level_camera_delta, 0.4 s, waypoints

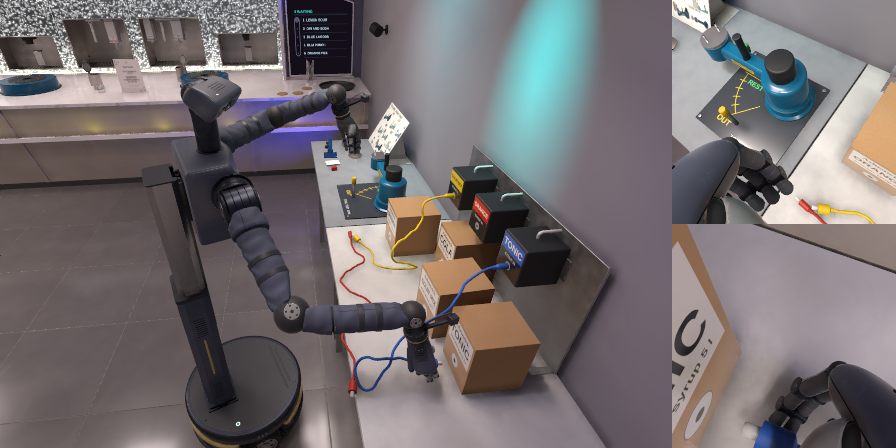R 278 957 692, 30 82 49, 6 50 -87, 19, tips 15 30 124, 24 65 125, 7 64 125, -11 43 56, -22 42 51. L 74 591 1399, 11 87 -47, -34 -41 -84, 44, tips 15 -17 124, 21 -76 126, 4 -76 125, -12 -77 121, -28 -79 109. Base. Camera 1015, 0 56 83, 100 0 0

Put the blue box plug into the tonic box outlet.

R524499505501498500485t500527490i498488496m499488495r500500500l501500500 L500500500500500500499t500500500i500500500m500500500r500500500l500500500 B500500500
